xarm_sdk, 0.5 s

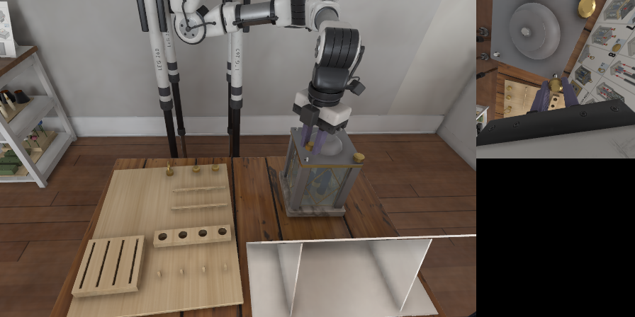R 717 285 260, 0 0 -100, 84 54 1, 25. Base. Camera 1183 65 646, -74 8 -67, 8 100 3
arm.set_servo_cartesian([717.3, 284.9, 259.6, 179.7, -0.1, 122.6])
arm.set_gripper_position(191)
base.move(0.0, 0.0, 0.0)

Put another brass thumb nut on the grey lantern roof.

arm.set_servo_cartesian([717.6, 284.4, 224.4, 179.7, 0.0, 122.6])
arm.set_gripper_position(3)
